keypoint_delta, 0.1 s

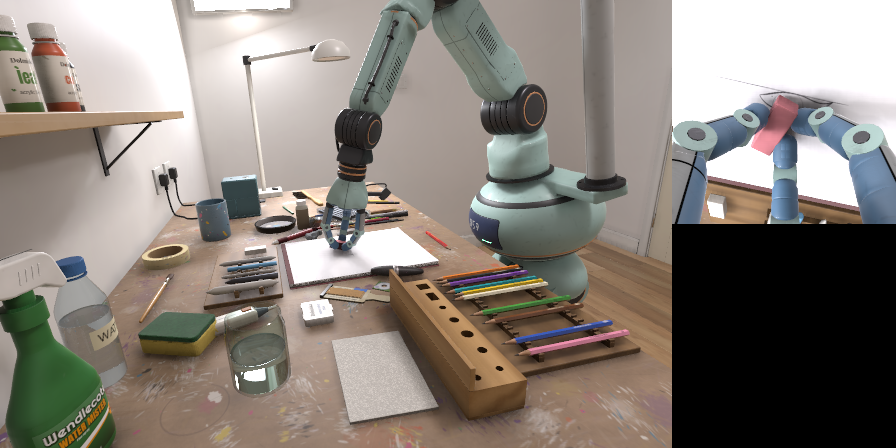R -10 295 791, -21 98 7, -16 3 -99, 15, tips 0 -20 150, 12 7 148, -10 7 148. Base. Camera 328, -2 30 95, 100 7 0

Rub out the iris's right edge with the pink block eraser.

R496501502499501485503499514t500515494i493489495m506489495 B500500500
